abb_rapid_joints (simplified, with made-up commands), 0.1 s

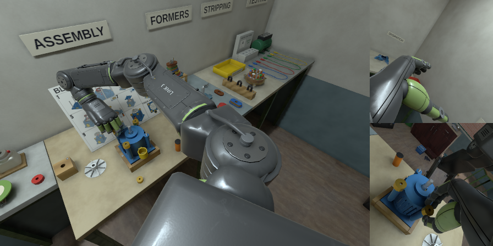R joints 91 34 -111 47 120 -115 -157, 478 -338 965, -8 2 -100, -98 18 8, 20, tips 15 29 124, 24 64 126, 6 64 125, -10 40 66, -21 39 59. L joints 13 109 27 137 43 -73 150, 433 336 1411, 95 -26 -16, -30 -91 -29, 96, tips 15 12 123, 21 -106 124, 4 -106 125, -13 -107 122, -28 -104 102. Torso joints 459. Base. Head -65 45. Camera 57 -73 1430, 30 -64 -71, -91 -43 0
T_ROB_R: MoveAbsJ [91.2,34.2,-110.5,47.0,120.4,-115.0,-156.9], v10, fine, tool0;
T_ROB_R: g_MoveTo 20.1;
T_ROB_R: Set_thumb [14.9,28.6,124.4];
T_ROB_R: Set_index [23.9,63.5,125.7];
T_ROB_R: Set_middle [5.9,64.0,125.1];
T_ROB_R: Set_ring [-9.7,40.1,66.0];
T_ROB_R: Set_little [-21.0,38.9,59.4];
T_ROB_L: MoveAbsJ [13.0,108.6,26.8,136.8,42.9,-73.0,150.0], v10, fine, tool0;
T_ROB_L: g_MoveTo 96.0;
T_ROB_L: Set_thumb [15.0,12.0,123.1];
T_ROB_L: Set_index [21.1,-105.6,124.2];
T_ROB_L: Set_middle [4.0,-106.2,125.3];
T_ROB_L: Set_ring [-12.6,-106.9,121.5];
T_ROB_L: Set_little [-28.2,-104.4,102.2];
Set_torso [458.8];
Set_base [0.0,0.0,0.0];
Set_head [-64.8,45.4];

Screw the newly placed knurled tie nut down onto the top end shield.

T_ROB_R: MoveAbsJ [89.7,39.4,-106.7,46.9,128.5,-109.2,-137.8], v300, fine, tool0;
T_ROB_R: g_MoveTo 0.7;
T_ROB_R: Set_thumb [19.9,68.6,104.4];
T_ROB_R: Set_index [20.9,42.5,116.7];
T_ROB_R: Set_middle [4.9,46.0,116.1];
T_ROB_R: Set_ring [-9.7,40.1,63.0];
T_ROB_R: Set_little [-21.0,38.9,57.4];
T_ROB_L: MoveAbsJ [13.0,108.6,26.8,136.9,42.8,-73.1,150.1], v10, fine, tool0;
Set_base [-0.1,-0.1,0.0];
